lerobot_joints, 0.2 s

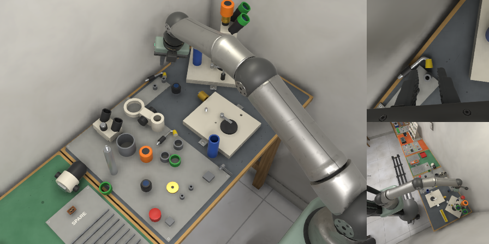R joints 9 65 -9 47 11 52 29, 792 -164 82, 28 -5 -96, -70 -69 -17, 27. Torso joints 505. Base. Camera 113 512 1118, 37 -42 -83, -74 -67 1
{"j1.pos": 9.1, "j2.pos": 65.2, "j3.pos": -9.0, "j4.pos": 47.4, "j5.pos": 11.2, "j6.pos": 51.8, "j7.pos": 29.1, "grip.pos": 25, "t1.pos": 505.5, "forward.pos": 0.0, "left.pos": 0.0, "turn_left.pos": 0.0}

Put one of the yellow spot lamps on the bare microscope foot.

{"j1.pos": 9.1, "j2.pos": 65.6, "j3.pos": -9.0, "j4.pos": 47.3, "j5.pos": 11.3, "j6.pos": 51.0, "j7.pos": 29.0, "grip.pos": 25, "t1.pos": 505.5, "forward.pos": 0.0, "left.pos": 0.1, "turn_left.pos": 0.0}
